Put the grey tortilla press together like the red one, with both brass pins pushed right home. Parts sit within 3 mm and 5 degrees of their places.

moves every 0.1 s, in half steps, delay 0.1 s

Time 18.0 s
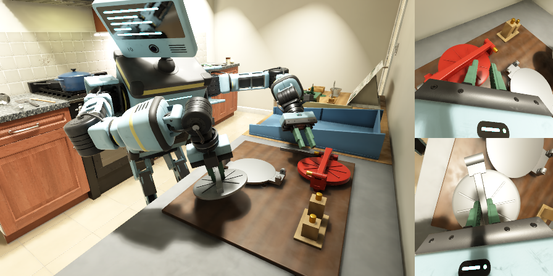C523 R507594395523594524596474511016e420558398 L582586427510557419401500488027e587550548

R520476520477432481500e512492504
R520478520477434481500e508490503
R518478519476434479500e509492502
R518478519474432481500e510492503
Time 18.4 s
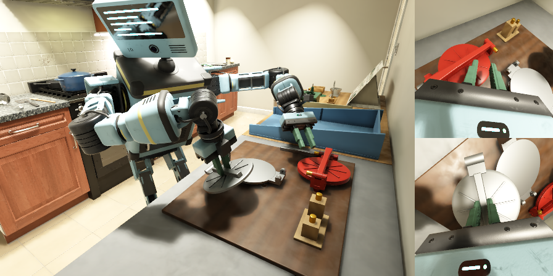C523 R511591399524595520572469562016e423557399 L582586427510557419401500488027e587550548

R517480520475432484500e512492504
R519482522475432484500e512490504
R518484519474432485500e516492505
R518484519474432485500e516492505
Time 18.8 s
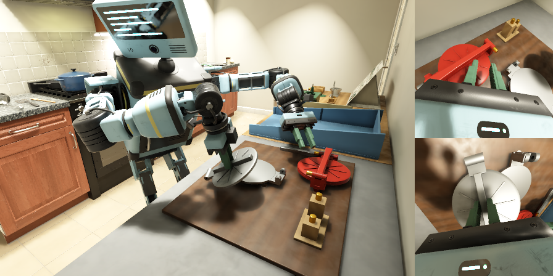C523 R516588403527595515526478594016e426556400 L582586427510557419401500488027e587550548

R519482522474432485500e516492505
R519482522472432487500e514490505
R517486520471434489500e514492505
R518486519471434489500e514490505
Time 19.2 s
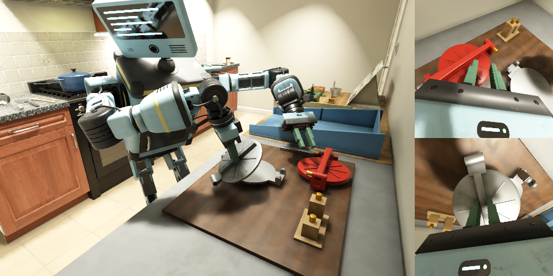C523 R520586408529595510473499596016e429555401 L582586427510557419401500488027e587550548

R518486519472432491500e515488506
R518488519472432491500e515490506
R519488522470432493500e512492507
R517488520470432493500e517490508
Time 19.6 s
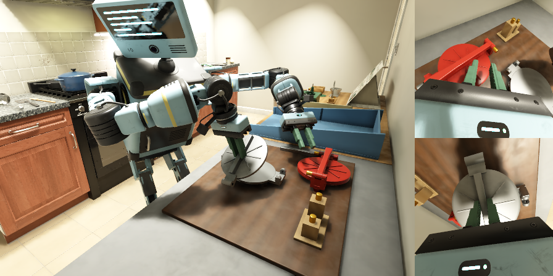C523 R525586412531595504429520567016e433553403 L582586427510557419401500488027e587550548

R517490520469432495500e518490509
R517492520469434495500e517490508
R519492522471434496500e518490509
R519492522470432497500e520490510
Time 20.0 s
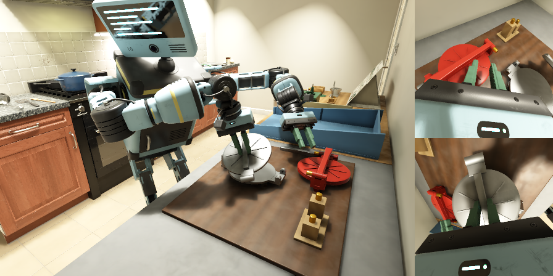C523 R529585416533594499407533516016e436552405 L582586427510557419401500488027e587550548

R517492520467432498500e516488509
R517496520468434499500e516492509
R518494519468434499500e517486510
R516496519467436501500e517488510
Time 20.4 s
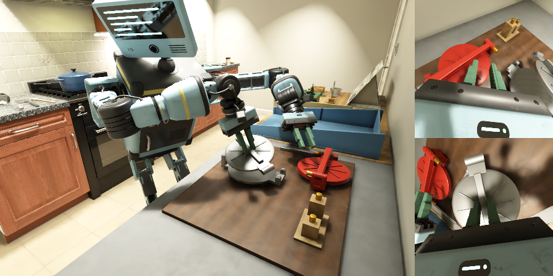C523 R533586421535593495414530459016e440550407 L582586427510557419401500488027e587550548

R516498519470440500500e516492509
R511512516477456501500e511502506
R506520509486474499500e502504501
R502520504494488498500
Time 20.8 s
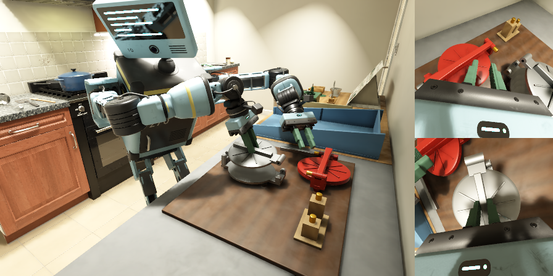C523 R537588424537592490440516422016e443549409 L582586427510557419401500488027e587550548

R499512502
R497504500500500500500
hold
hold
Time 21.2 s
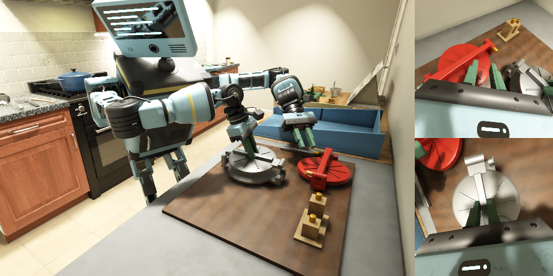C523 R538593424538592490445514418016e443551409 L582586427510557419401500488027e587550548

hold
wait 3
R497492500498498499500
hold
R497498498
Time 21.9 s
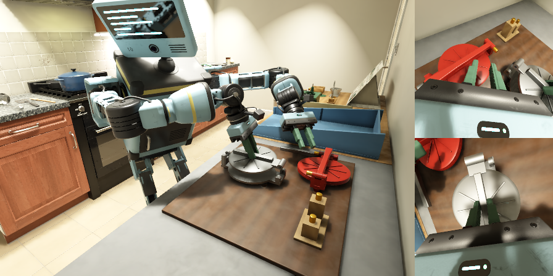C523 R538593424538592490445513417016e443551409 L582586427510557419401500488027e587550548

R496504495498498499500
R496506495
R497504500
R499502502
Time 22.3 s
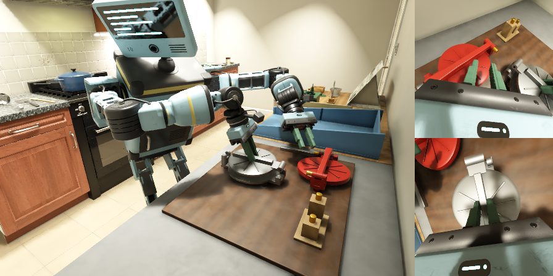C523 R537595423538592489446512417016e443553408 L582586427510557419401500488027e587550548

R497502500
R497500498
R495498496
R496498499496500502500
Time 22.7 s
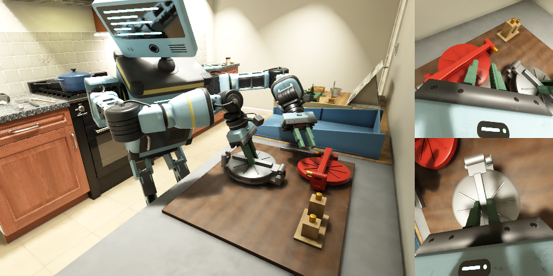C523 R537597423538592489446512417016e442554408 L582586427510557419401500488027e587550548

R498500503492500504500
R499502504487500508500
R501504506484500508500
R502506504488500506500
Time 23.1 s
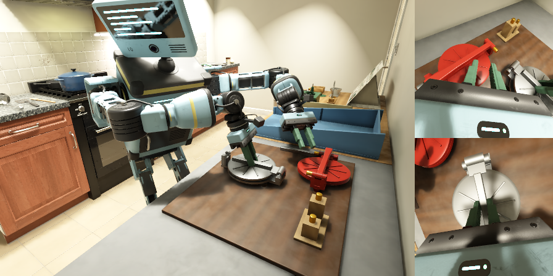C523 R537599423534593484446505416016e445553409 L582586427510557419401500488027e587550548

R500506503495500504500
R499502502
hold
hold
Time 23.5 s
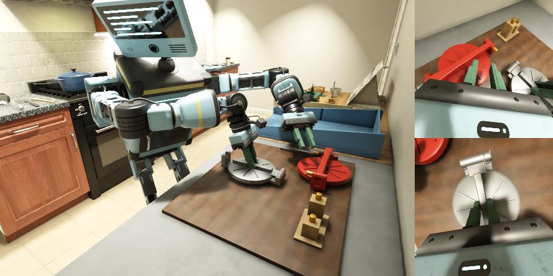C523 R537602423531593479445499416016e447553411 L582586427510557419401500488027e587550548

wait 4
R499502502498500499517 L502494477500496500500
R499500502 L504490448500490500500
R499488502 L506486415502480501500e490484406
R497472498 L509480387502474501500e477480376
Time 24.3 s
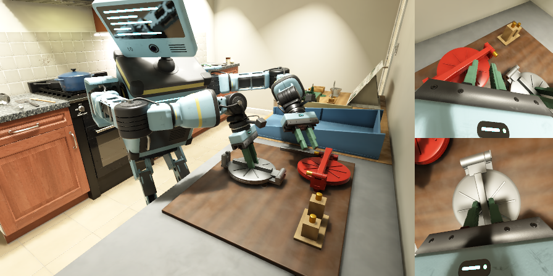C523 R537602424531593478445499416030e447553411 L582585421513557419401500484027e587549542

R483458492504500498500 L500476376500472500500e464480364
R464452485510500493467e450480470 L491474378500470500500e453486363
R431462472519500484500e405498447 L475474382500470500500e436490365
R404478461528500479500e368522437 L457476386498470499500
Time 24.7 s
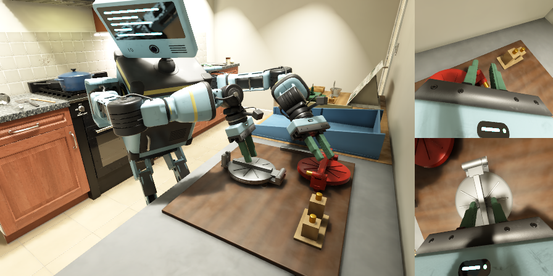C523 R534593422534592481445503416033e442549408 L583581396529558424407499464027e580545514

R404488461528500479500e362536447 L447476391498470499500
R419490468523500482500 L445478399498472499500
R444494478517500488500 L456496428497480498500
R465496487510500493500 L471516456497486498500
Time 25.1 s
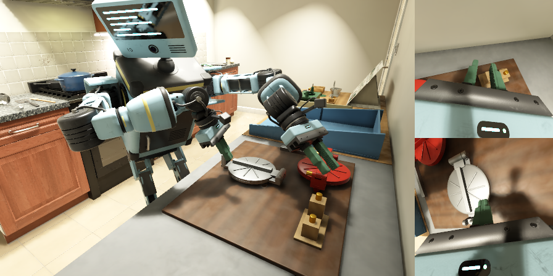C523 R514589414547588499448527419000e415555397 L572576372544558432417499445027e560544486

R485500494 L488526479
L496526492500498500500
R500500500500500500500 L501516498
hold
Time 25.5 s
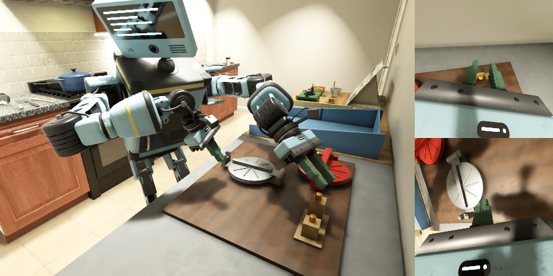C523 R510589412550586503449533421000e408557396 L569580366549557434420499440027e551547479

R500500500
hold
hold
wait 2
L499510502
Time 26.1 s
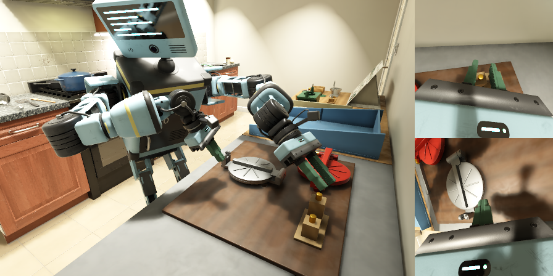C523 R510589412550586503449533421000e408557396 L569581366549557434420499440027e551548479

L498522503
L498534503498500499500
L498536503
L498528503
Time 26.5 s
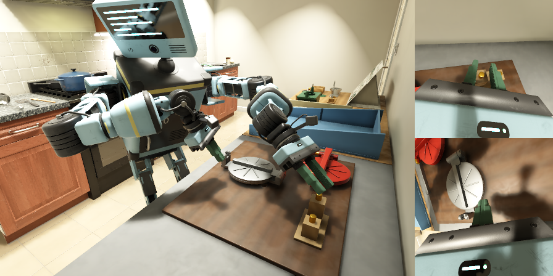C523 R510589412550586503449533421000e408557396 L568585366549557434420499440027e552550479

L499516502
L500508500
hold
hold
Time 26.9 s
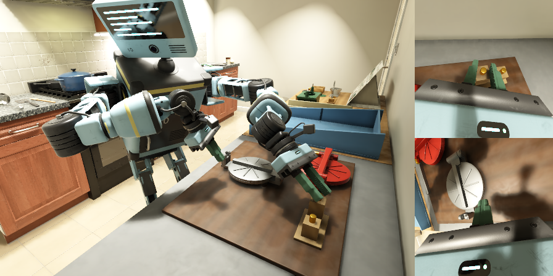C523 R510589412550586503449533421000e408557396 L568589366549556434420499440027e552552479

L500500500500500500473
hold
hold
hold
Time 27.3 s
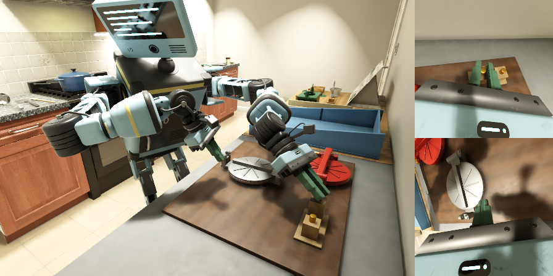C523 R510589412550586503449533421000e408557396 L568590366549556434420499440013e552552479

hold
hold
L500488500
L500472500
L500452500
